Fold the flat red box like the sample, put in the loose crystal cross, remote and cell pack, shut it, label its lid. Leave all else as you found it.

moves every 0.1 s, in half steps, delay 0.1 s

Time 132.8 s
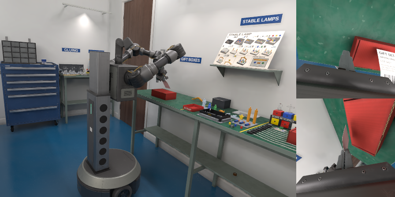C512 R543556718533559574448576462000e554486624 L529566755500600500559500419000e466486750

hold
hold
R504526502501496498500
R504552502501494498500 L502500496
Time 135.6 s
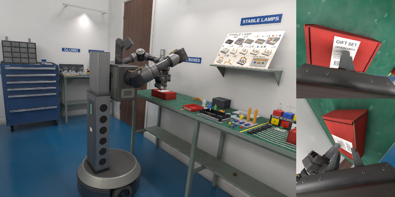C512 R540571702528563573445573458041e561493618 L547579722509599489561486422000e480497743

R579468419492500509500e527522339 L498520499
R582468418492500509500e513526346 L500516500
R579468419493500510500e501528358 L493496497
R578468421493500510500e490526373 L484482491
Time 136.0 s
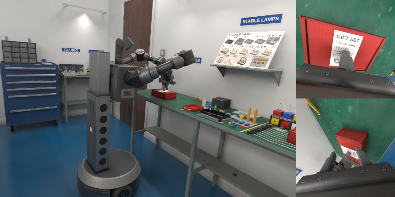C512 R556564686523569569441566454059e567497586 L546582721509599489561486422000e479498744

R575470424492500509500 L467482477
R569470427492500508500 L455492467
R551478444495500507500 L464508473
R536486463 L485518489
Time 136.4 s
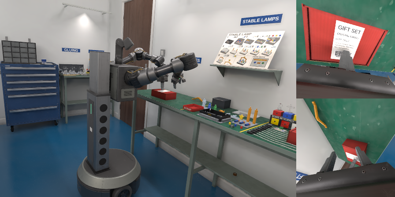C512 R571558670518573566437560451059e564502563 L540579716509599489561486422000e476496746

R520496485 L499522497
R508500497497500501500 L502518501
R500500500 L499498502
L498480505502500501540
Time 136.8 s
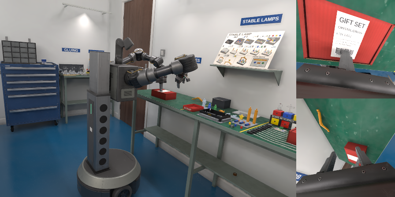C512 R576556665517574565435558450059e563504558 L538582715509599489561486422000e476497748

L489454521505500504540
L478432536507500505540
L464428558507500505540e456444505
L454430576507500505540
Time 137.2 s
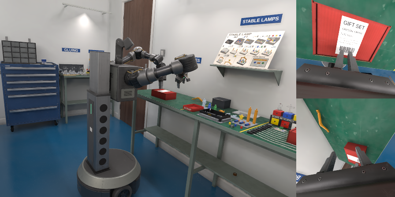C512 R576556665516575564435557450059e563504558 L536574718507599492561489421021e473492747

L450436585507500505500
L451438583507500505500
L452438580506500507500
L456442575506500507500
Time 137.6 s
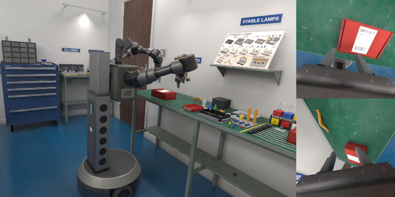C512 R576556665517575564435557450059e563504558 L526561735504600496561494421061e462482750

L466456557507500505500
L477472538
L488488517
hold
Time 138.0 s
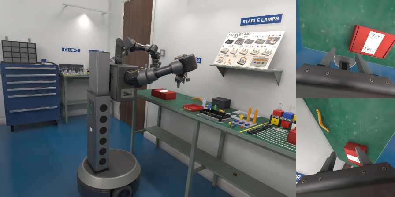C512 R576556665517575564435557450059e563504558 L519551746501600499561499421061e455476751

hold
hold
hold
hold
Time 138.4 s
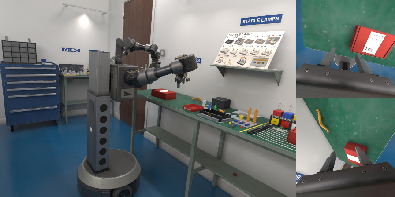C512 R576556665517575564435557450059e563504558 L519551747500600500561499421061e455476751

hold
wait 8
L499500502
hold
hold
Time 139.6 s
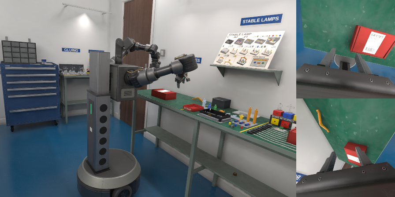C512 R576556665517575564435557450059e563504558 L519551747500600500561499421061e455476751

done
